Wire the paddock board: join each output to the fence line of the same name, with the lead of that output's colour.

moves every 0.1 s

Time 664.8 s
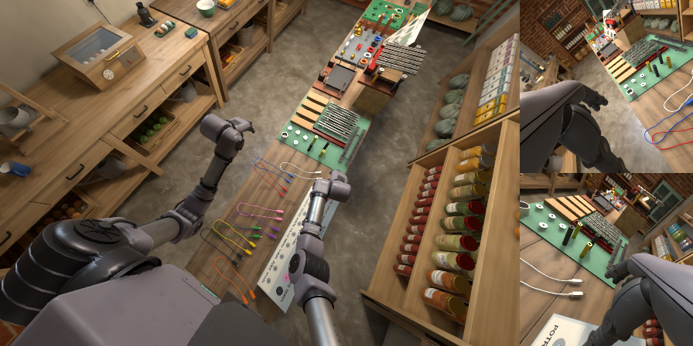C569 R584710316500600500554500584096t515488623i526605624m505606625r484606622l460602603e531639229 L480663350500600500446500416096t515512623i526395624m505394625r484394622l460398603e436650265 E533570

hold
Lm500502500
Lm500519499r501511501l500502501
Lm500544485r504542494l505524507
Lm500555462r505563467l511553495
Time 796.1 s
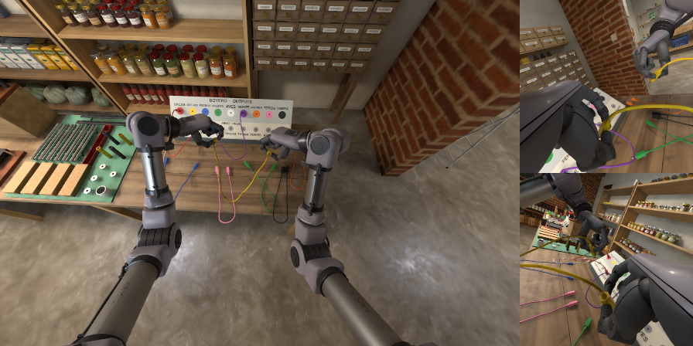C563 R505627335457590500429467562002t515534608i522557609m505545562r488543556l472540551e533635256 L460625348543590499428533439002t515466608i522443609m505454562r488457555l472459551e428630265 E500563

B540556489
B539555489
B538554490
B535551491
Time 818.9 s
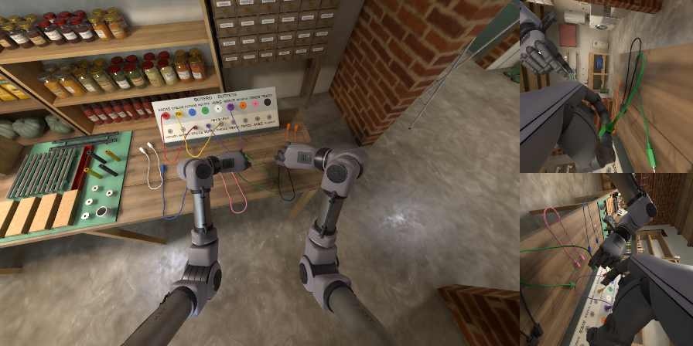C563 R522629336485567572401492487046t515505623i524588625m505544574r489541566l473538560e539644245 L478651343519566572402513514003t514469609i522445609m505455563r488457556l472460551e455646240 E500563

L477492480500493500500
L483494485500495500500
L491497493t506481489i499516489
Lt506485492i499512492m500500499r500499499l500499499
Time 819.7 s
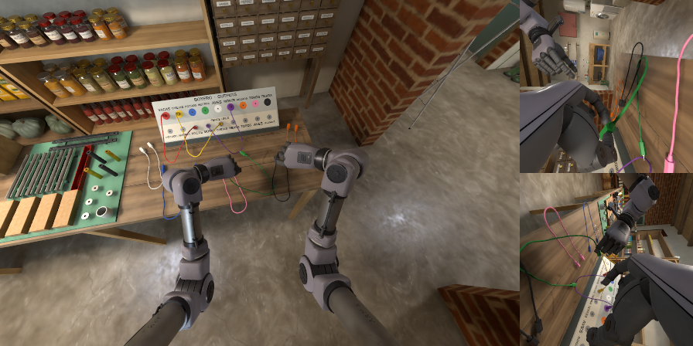C563 R522629336485567572401492487046t515505623i524588625m505544574r489541566l473538560e539644245 L470649337514566573401513506004t516469609i522445610m505455562r488456555l472459550e450649233 E500563

hold
hold
hold
hold
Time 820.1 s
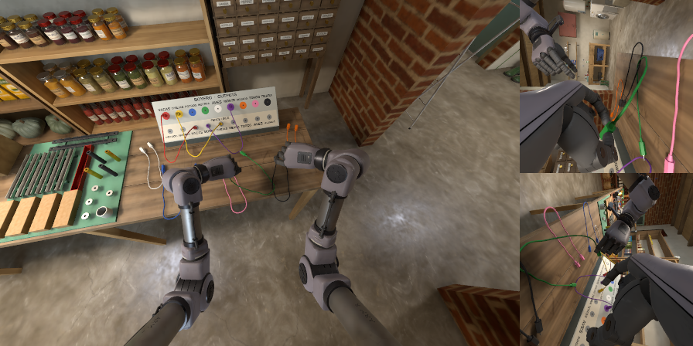C563 R522629336485567572401492487046t515505623i524588625m505544574r489541566l473538560e539644245 L470649337514566573401513507004t516469609i522445610m505455563r488457556l472459550e450649233 E500563

hold
hold
hold
hold
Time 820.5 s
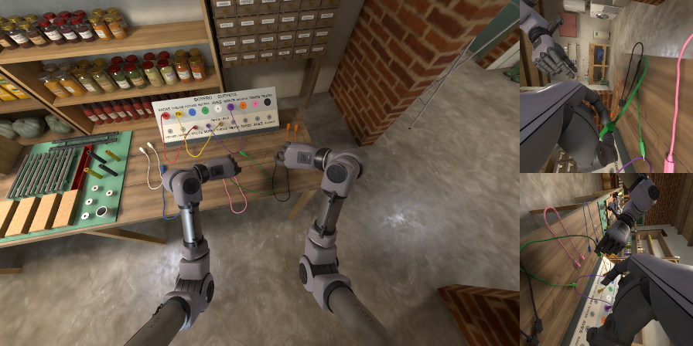C563 R522629336485567572401492487046t515505623i524588625m505544574r489541566l473538560e539644245 L470649337514566573401513507004t516469609i522445610m505455563r488457556l472459550e450649233 E500563

hold
R500501500
R499507503
R497515508
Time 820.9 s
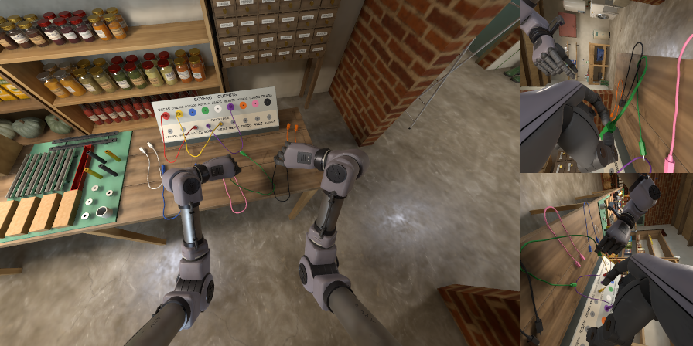C563 R522630336485567572401492487046t515505623i524588625m505544574r489541566l473538560e539644244 L470649337514566573401513507004t516469609i522445610m505455563r488457556l472459550e450649233 E500563

R494526513
R492535518
R492540520
R492541521
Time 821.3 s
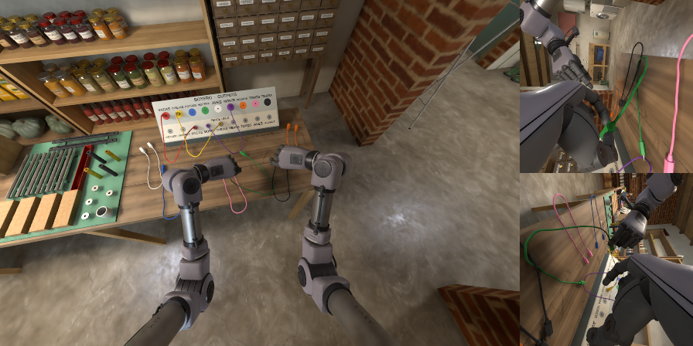C563 R519644343485568572401491487046t515505623i524588625m505544574r489541566l473538560e538644243 L470649337514566573401513506004t516469609i522445610m505455563r488457556l472459550e450649233 E500563

R492540521
R492540521
R492541521
R492540520
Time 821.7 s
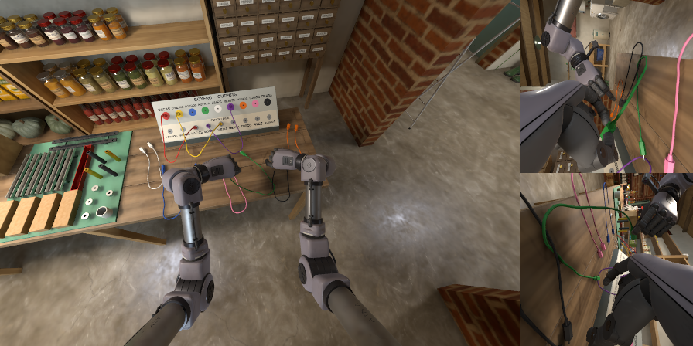C563 R516662352485567572401491487046t515505623i524588625m505544574r489541566l473538560e539643245 L470649337514566573401513506004t517469609i522445610m505455563r488457556l472459550e450649233 E500563

R494534516
R497526511
R499519507
R499515505
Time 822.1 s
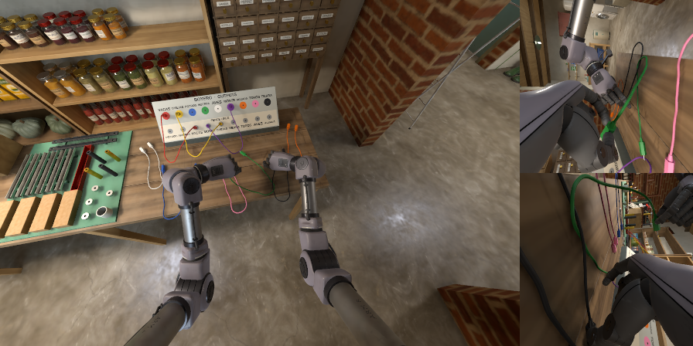C563 R514674358485567572401492487046t515505623i524588625m505544574r489541566l473538560e540642249 L470649337514566573401513506004t517469609i522445610m505455563r488457556l472459550e450649233 E500563

R499509502
R500503500
hold
hold
Ri500500499
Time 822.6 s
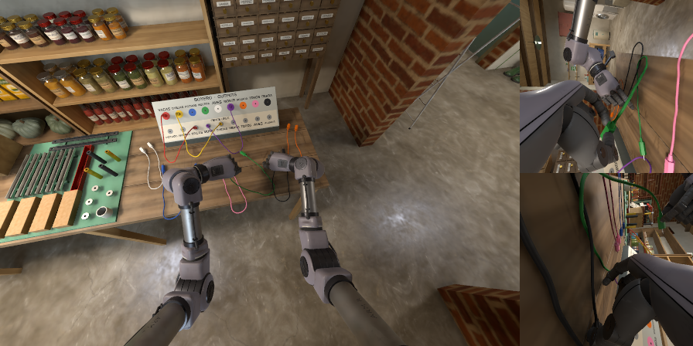C563 R514676358485567573401492487046t515505623i524588625m505544574r489541566l473538560e540642249 L470649337514566573401513507004t517469609i522445610m505455563r488457556l472459550e450649233 E500563

R499502501t501503496i500497495
R496503502t501506491i500493491
R493503503t501509487i499491488
R491503504500501500500t501510489i500491490
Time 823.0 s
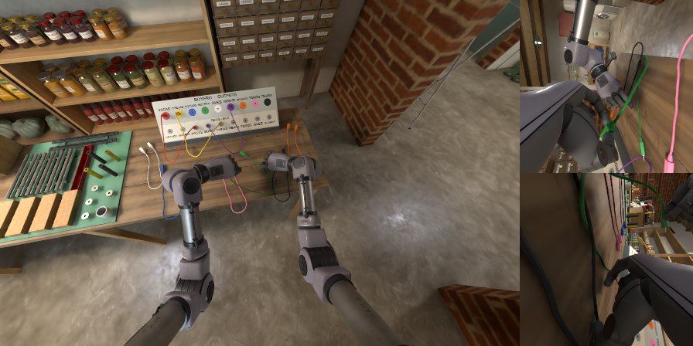C563 R512677359485567572401492487034t515513612i524579613m505544574r489541566l473538560e539641250 L470649337514566573401513507004t517469609i522445610m505455563r488457556l472459550e450649233 E500563

R492502506t500510493i499491494
R493503506t500511498i499490498 L500499500
R493503505t500510499i499490499 Lt500489495i499508495
R492503504501501500500t500511500i499493500
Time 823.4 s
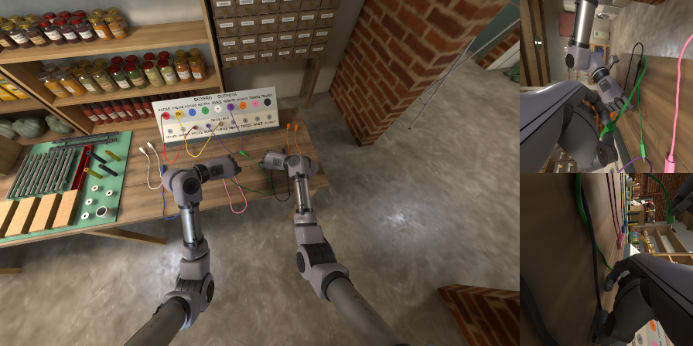C563 R509678362486567573401492488015t515525608i523567609m505544574r489541566l473538560e537639252 L470648337514566573401513507004t516469609i522445610m505455563r488457556l472459550e450649233 E500563

R494502504i499495500
R496501503t500500501i500499500
R499501504499501500500t501500498i500493497m500500498r500500499l500500499
R500501504t502509494i499486493m500500497r500500497l500500497
